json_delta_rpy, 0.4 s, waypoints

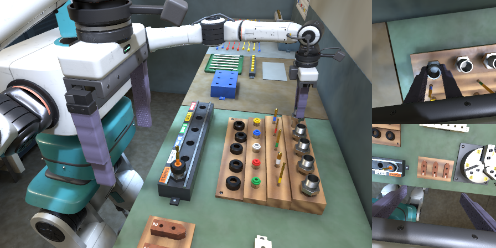R 307 -255 328, 0 0 -100, 0 -100 0, 128. L 652 284 107, 9 0 -100, 5 -100 0, 31. Base. Camera 479 -535 581, -22 79 -57, 97 25 -2

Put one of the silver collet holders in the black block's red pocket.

{"right": {"position": {"x": -0.7, "y": -0.8, "z": -0.1}, "rotation": {"roll": 0.0, "pitch": -0.1, "yaw": 0.0}}, "left": {"position": {"x": -37.6, "y": 0.8, "z": 85.8}, "rotation": {"roll": 0.2, "pitch": -0.2, "yaw": 0.0}, "grip": 0.18}, "base": {"forward": -0.1, "left": 0.0, "turn_left": 0.0}}
